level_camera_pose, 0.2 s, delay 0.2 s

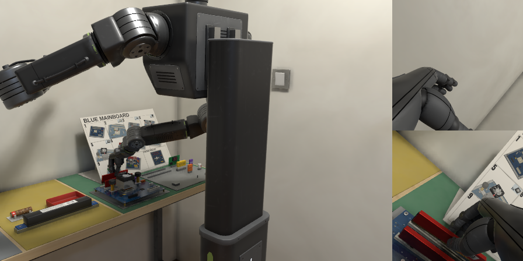R -320 466 1348, -11 99 3, -73 -10 67, 1, tips 12 31 105, 21 45 106, 6 46 105, -8 36 47, -19 35 43. L -446 24 1314, 74 -17 65, 67 27 -69, 81, tips 13 10 103, 18 -89 104, 3 -89 105, -11 -90 102, -24 -88 86. Base. Camera 1330, 0 21 98, 100 -2 0
R420617587489599503427490567001t500500500i500500500m500500500r500500500l500500500 L388506579574483565567527431081t500500500i500500500m500500500r500500500l500500500 B500500500

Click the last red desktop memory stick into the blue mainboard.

R420617588493600501430494571000t502516494i497492497m499493497
